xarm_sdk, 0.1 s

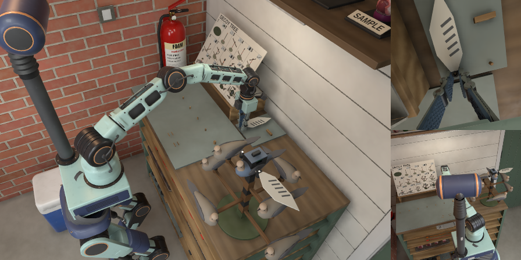R 699 72 32, 0 0 -100, 0 -100 0, 15. Base. Camera 35 -785 1092, 30 63 -72, 90 -43 0
arm.set_servo_cartesian([699.2, 72.0, 32.3, -180.0, -0.1, -0.1])
arm.set_gripper_position(90)
base.move(0.0, 0.0, 0.0)

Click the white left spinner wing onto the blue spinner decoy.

arm.set_servo_cartesian([699.2, 72.0, 45.3, -180.0, -0.1, 0.4])
arm.set_gripper_position(0)
